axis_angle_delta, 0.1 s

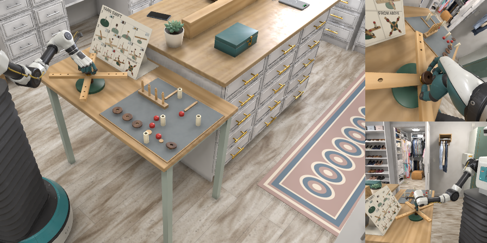R 516 -326 881, 0 0 -100, -25 -97 0, 23, tips 14 21 108, 18 74 109, 6 45 63, -10 43 56, -22 41 51. Base. Camera -996 -1147 2088, 71 14 -69, 21 -98 2

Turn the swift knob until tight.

position: 0.0 -0.1 0.0; rotation: 0.00 0.00 1.00 16.0; gripper: 3.1; thumb: -0.1 -0.6 0.0; index: -0.1 0.6 -0.1; middle: 0.0 -0.2 0.7; ring: 0.0 -0.2 0.5; little: 0.0 -0.2 0.4
base: 0.0 0.0 0.0
